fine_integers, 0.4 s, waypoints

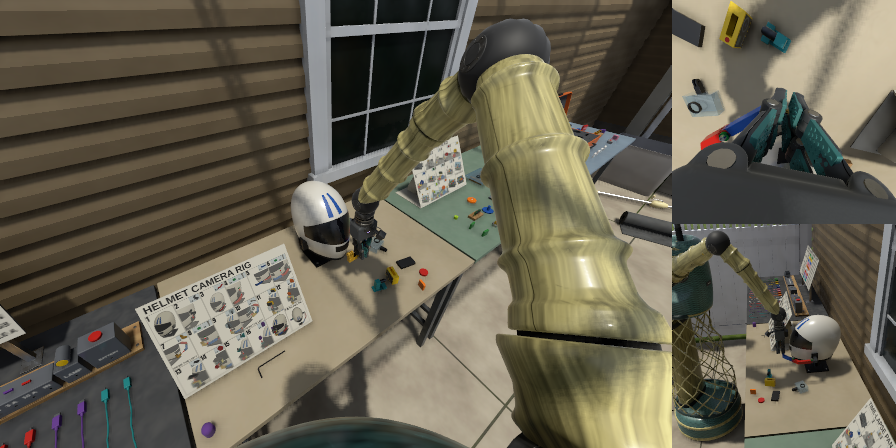R 765 -285 982, 1 -1 -100, -32 95 -1, 7. Base. Head -15 40. Camera 132 -22 1685, 74 -20 -64, -26 -97 0
76481,-28511,98232,-5122,30890,-135,666,0,0,0,-2579,6991

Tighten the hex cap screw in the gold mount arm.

76516,-27998,98250,460,31277,-109,40,1,3,-1,-2574,6992
